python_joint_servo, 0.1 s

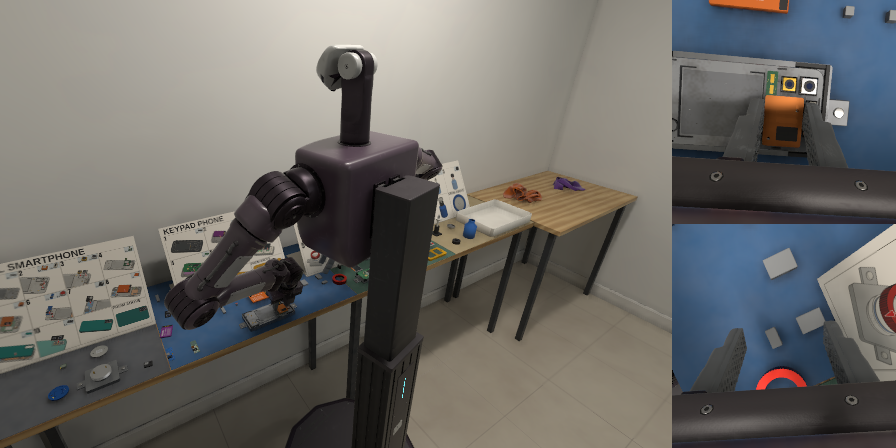R joints 23 73 -69 121 -31 -23 -125, 332 -193 875, 24 35 -91, 83 -56 0, 63. L joints 23 41 -86 114 -6 -67 -100, 311 45 834, 39 -11 -91, -25 -97 1, 31. Torso joints 855. Base. Camera -496 679 1667, 59 -67 -45, -74 -67 2
right.servo_j([0.398, 1.278, -1.208, 2.108, -0.542, -0.408, -2.189])
right.gripper.move(0.063)
left.servo_j([0.394, 0.709, -1.495, 1.984, -0.111, -1.167, -1.747])
left.gripper.move(0.031)
torso.move(0.855)
base.move(0.000, 0.000, 0.000)

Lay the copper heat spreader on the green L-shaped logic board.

left.servo_j([0.392, 0.708, -1.490, 1.982, -0.116, -1.166, -1.746])
left.gripper.move(0.046)
